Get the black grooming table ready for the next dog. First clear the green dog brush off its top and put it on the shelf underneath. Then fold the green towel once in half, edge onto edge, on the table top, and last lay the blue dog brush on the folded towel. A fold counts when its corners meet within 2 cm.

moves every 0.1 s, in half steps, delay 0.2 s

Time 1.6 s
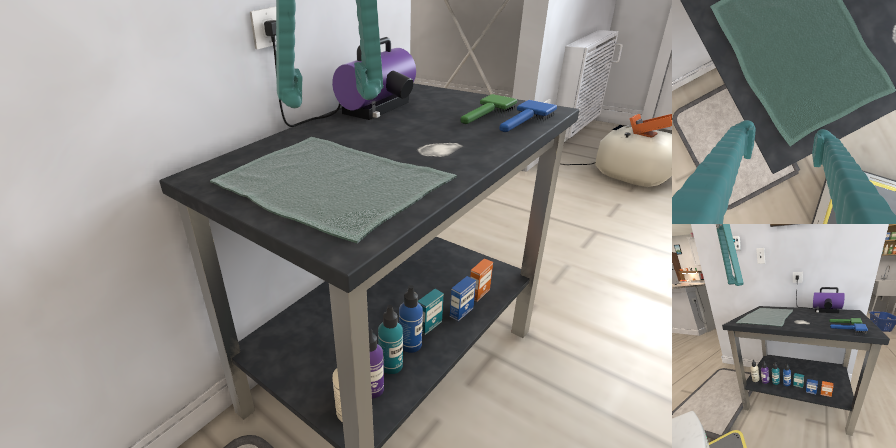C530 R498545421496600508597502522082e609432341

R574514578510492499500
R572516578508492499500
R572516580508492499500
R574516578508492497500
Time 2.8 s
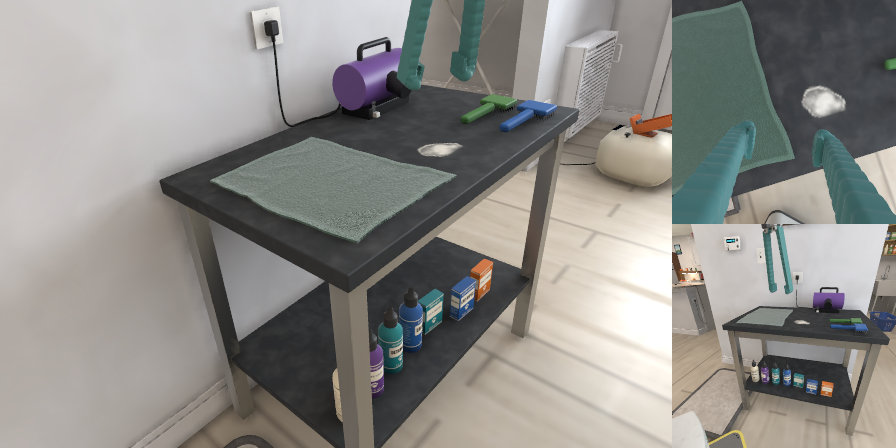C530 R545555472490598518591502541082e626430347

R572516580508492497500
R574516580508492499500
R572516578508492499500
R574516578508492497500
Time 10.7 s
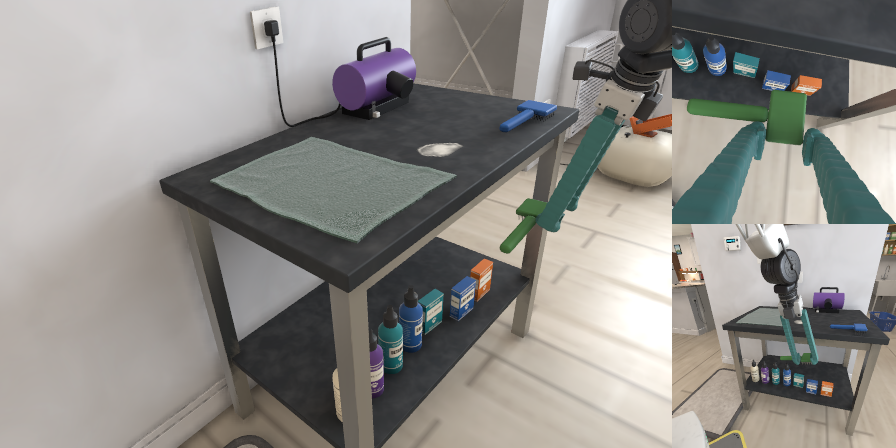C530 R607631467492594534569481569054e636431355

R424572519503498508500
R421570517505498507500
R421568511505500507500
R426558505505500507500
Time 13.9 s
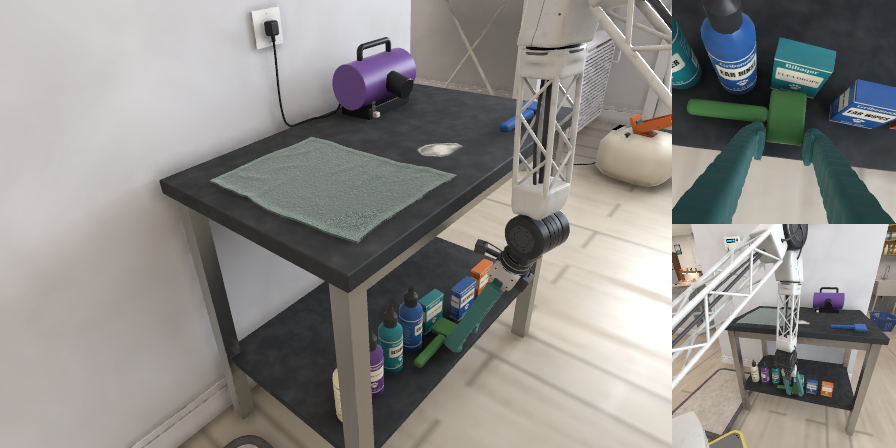C530 R568727481477593530568493573054e591500450

hold
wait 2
R500502500
R500506498
R500510498
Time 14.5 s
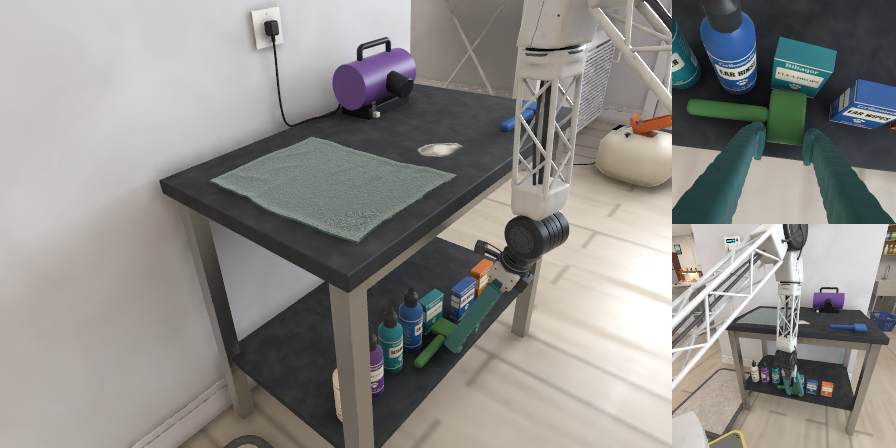C530 R567727481477593530568493573054e591500450

R500510498
R500512500498500500500
R500498500500500500500
hold
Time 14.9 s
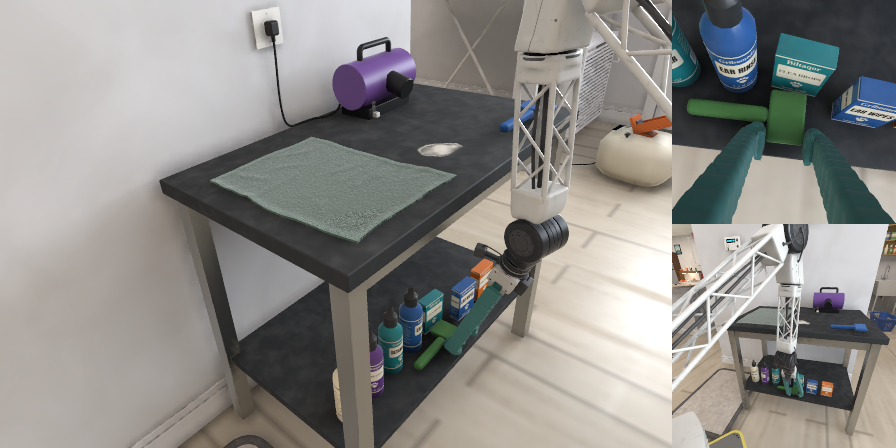C530 R567729480477593530568493573054e590502451

hold
R500502500
hold
hold
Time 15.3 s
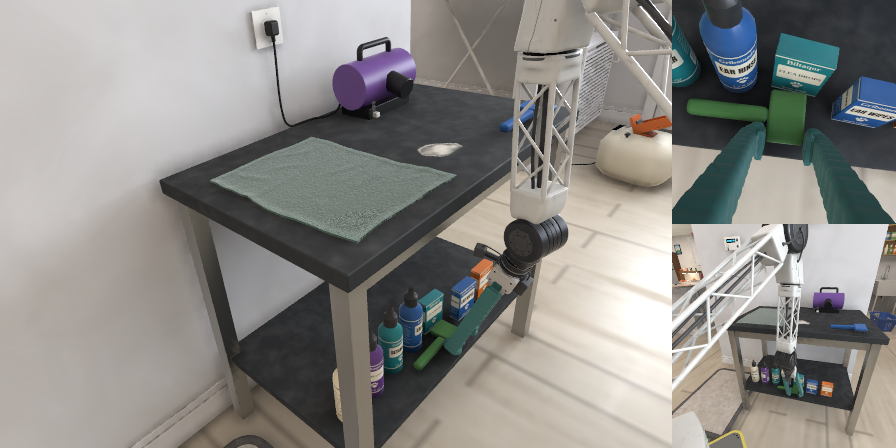C530 R567729480478593530568493573054e590502451

R500500500500500500521
hold
hold
hold
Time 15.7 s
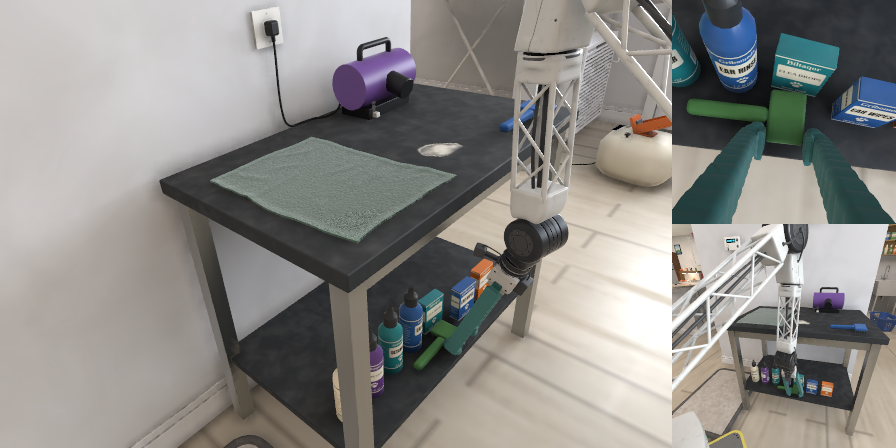C530 R567729481478593530568493573054e590502451

hold
hold
hold
hold
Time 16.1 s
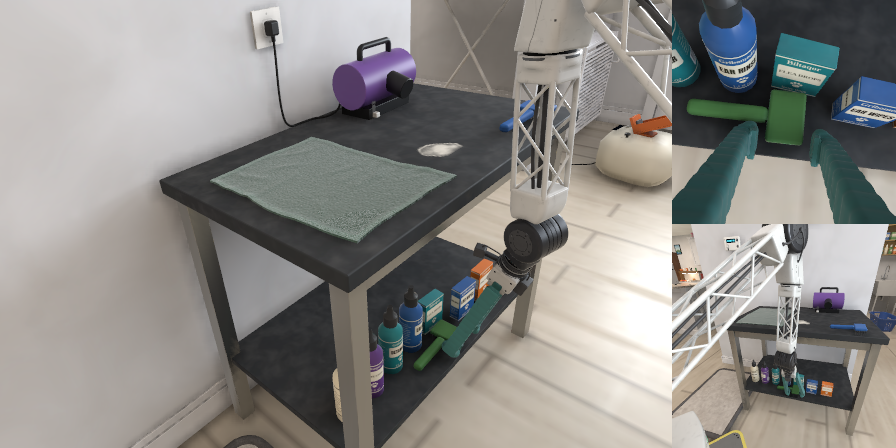C530 R567729481478593530568493573075e590502451

R502492498
R504486496
R507472493
R511460489
R514442482500502498500
R520432478
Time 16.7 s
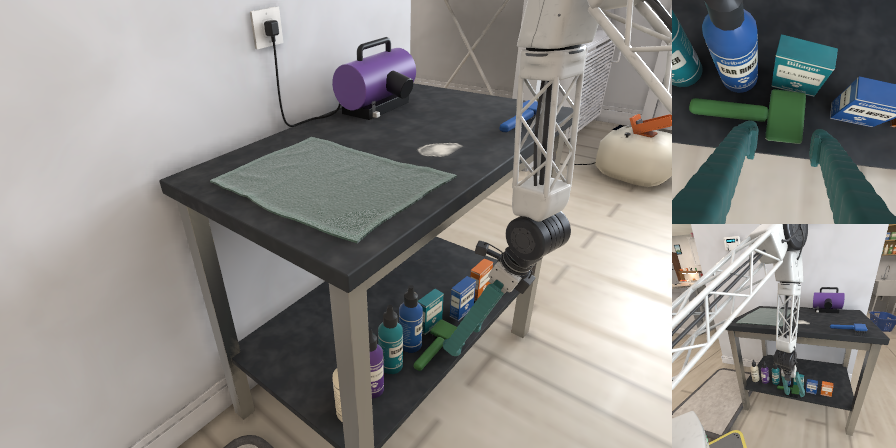C530 R568726480478593530568493573075e592499449

R523418473502504496500
R529412470502504496500
R528406465501506494500
R528404465501506494500
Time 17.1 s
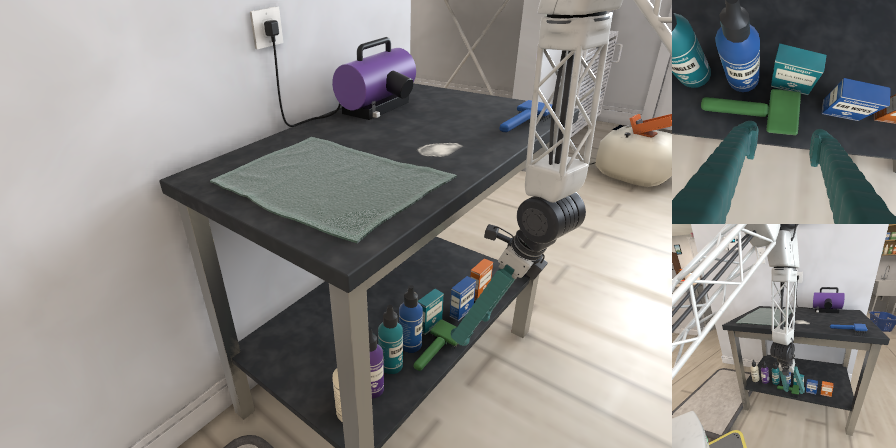C530 R572712475479593531569492572075e596485438

R520402465497506494500
R517400470496506496500
R509398475494506497500
R503398477490506497500
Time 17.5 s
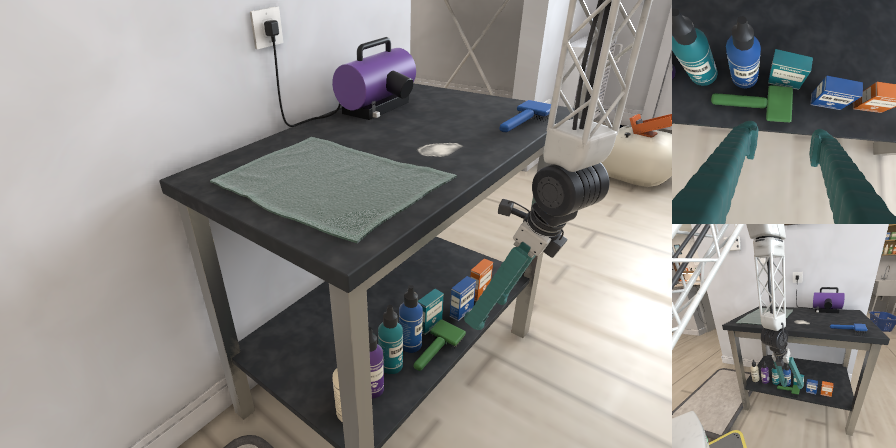C530 R578691468484593533572488569075e602465418

R501398478490506497500
R503396473490506497500
R503396471490506497500
R506396467490506497460
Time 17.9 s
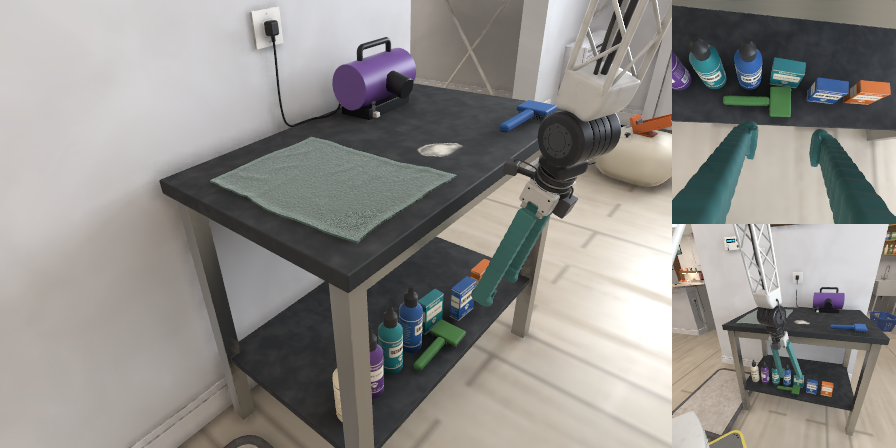C530 R579669462487595528574491566075e611448394

R506398463490506497460
R506400461490504497460
R498402466490506499500
R491402471490506499500
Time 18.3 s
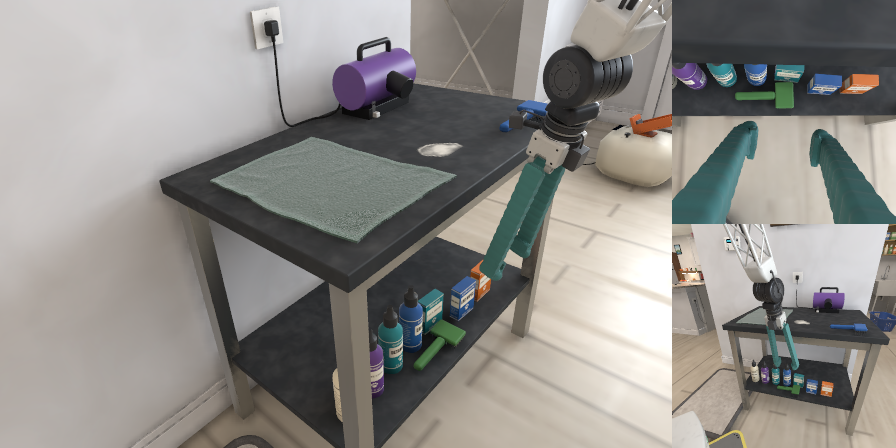C530 R581647455490597523577493563075e622436369

R481402476490508499461
R471402479490508499500
R466402482492508499500
R466402482492508499500
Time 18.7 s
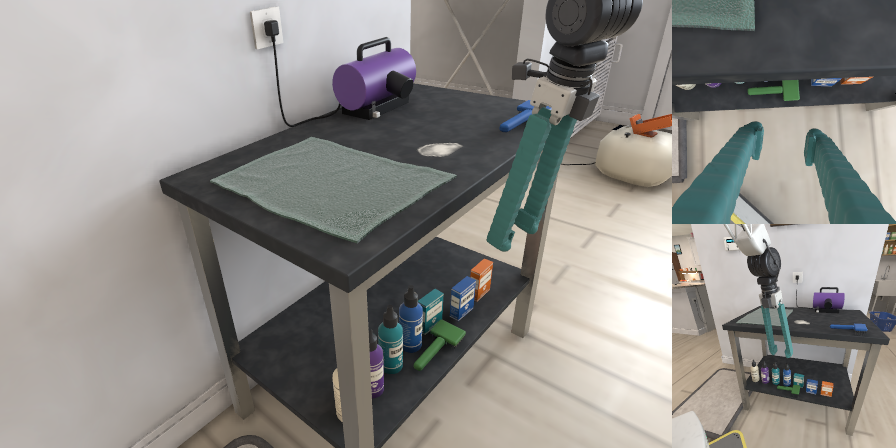C530 R579626449491598517580496560055e629431350

R467402478492508501500
R469402475492508501500
R465406478492508501500
R458414485492508499500
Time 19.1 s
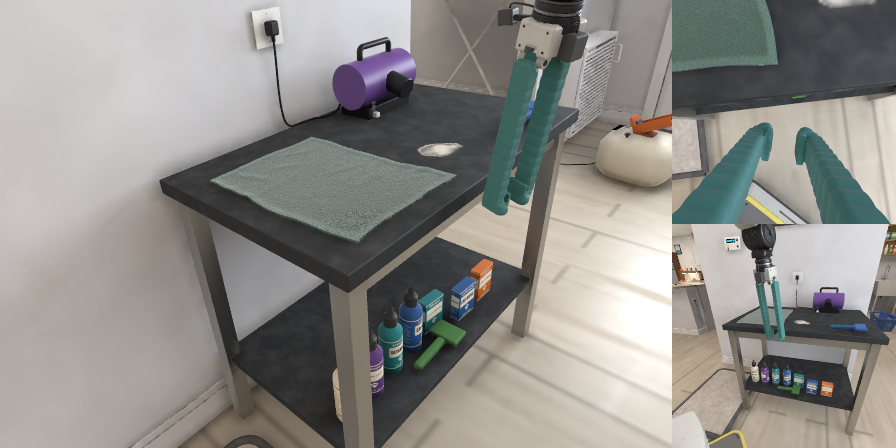C530 R572604444494599513584498555033e634428339

R447424494492508499500
R436436505492508499500
R421446517492510499500
R410452527494510499500
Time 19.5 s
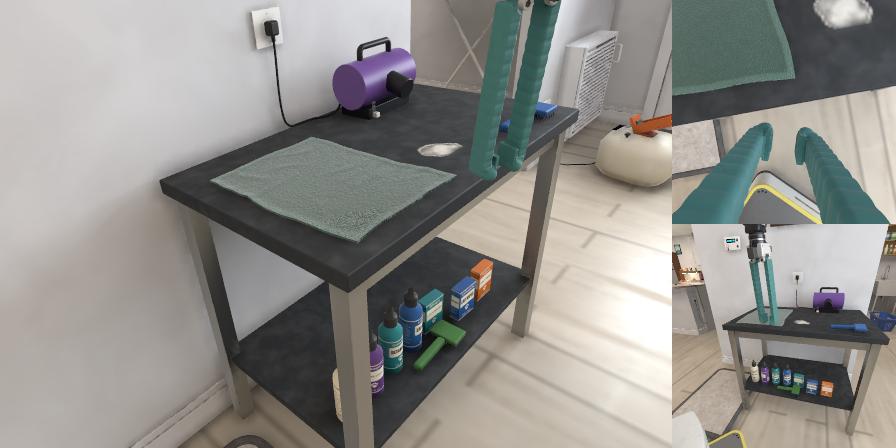C530 R563585440495600509587500549033e635428334

R405456531494508499500
R403458533494508499500
R403460533494508501500
R407462533494508501500
